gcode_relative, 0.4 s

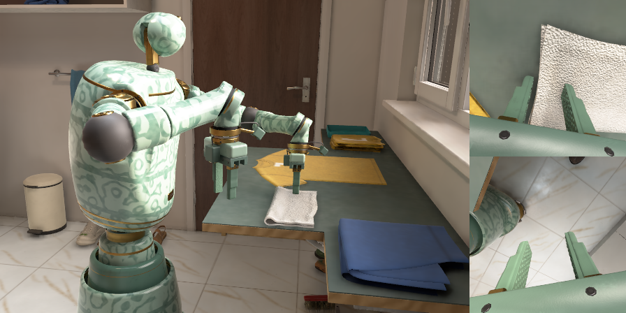R 387 -302 951, -1 0 -100, 71 -70 -1, 44. L 551 122 819, 0 -19 -98, -1 -98 19, 37. Base. Camera 559 -1251 1289, -15 96 -26, 99 16 1

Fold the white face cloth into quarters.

T2 G91 G1 X0.7 Y-1.1 Z-1.1 A-0.6 B0.2 C0.1 S32.9
